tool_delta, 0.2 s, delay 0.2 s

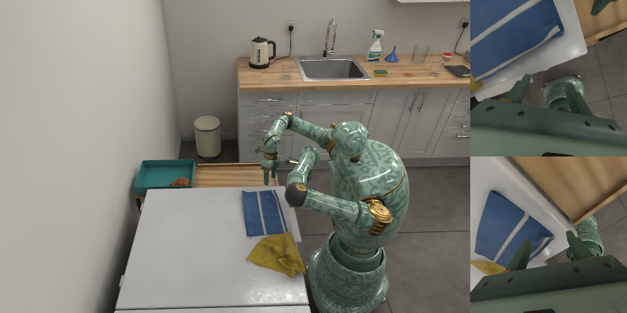R 161 1114 1242, 1 98 -22, 53 18 83, 69. L 274 1115 1166, -25 97 -6, 54 19 82, 70. Base. Camera 1238, -1 61 79, 100 1 0

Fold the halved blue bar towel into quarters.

R501501500500500500500 L501501500500500500500 B505432583
